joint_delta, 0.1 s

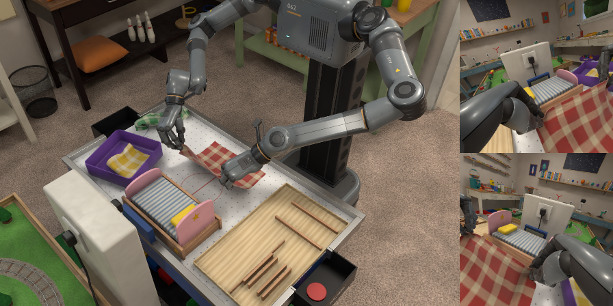R joints 31 52 -46 104 41 -39 55, 635 -121 119, 7 43 -90, 98 13 14, 0, tips 16 38 124, 24 50 125, 6 48 125, -13 48 121. L joints 55 63 -79 103 31 -24 84, 639 102 124, 7 -42 -90, -98 15 -15, 0, tips 15 -39 124, 24 -49 125, 6 -49 125, -13 -48 121. Torso joints 630. Base. Camera 1235 751 1070, -50 -52 -69, -70 72 -4

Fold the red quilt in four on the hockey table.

R474477512496412508532500t504527488i499484493m500493496r499501500 L443479552493394476540500t505474489i499515493m500509496r500499500 B500500500
